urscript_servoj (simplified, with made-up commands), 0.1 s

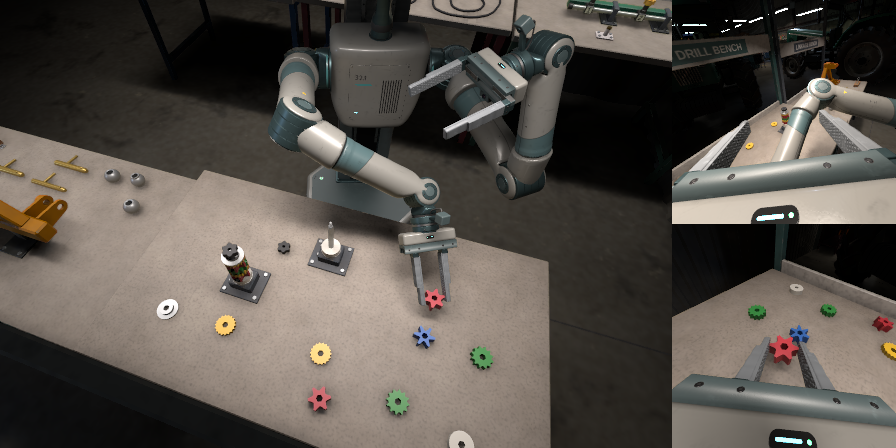R joints 109 3 -118 91 -132 60 102, 783 98 65, 81 12 -58, 15 -99 0, 51. L joints 77 17 -7 119 -95 96 18, 527 52 420, 34 -90 -26, -93 -36 1, 128. Torso joints 446. Base. Camera 1107 -151 872, -56 1 -83, 2 100 0
right: servoj([1.9029, 0.0478, -2.0571, 1.5920, -2.3095, 1.0526, 1.7879])
right: rq_move(154)
left: servoj([1.3372, 0.2892, -0.1205, 2.0836, -1.6511, 1.6762, 0.3149])
left: rq_move(0)
set_torso([0.446])
set_base([0.000, 0.000, 0.0000])

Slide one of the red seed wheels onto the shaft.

right: servoj([1.9986, 0.1117, -2.0323, 1.7186, -2.2301, 1.1670, 1.8350])
right: rq_move(167)
left: servoj([1.3362, 0.2891, -0.1208, 2.0842, -1.6518, 1.6760, 0.3145])
set_base([0.000, 0.000, -0.0001])
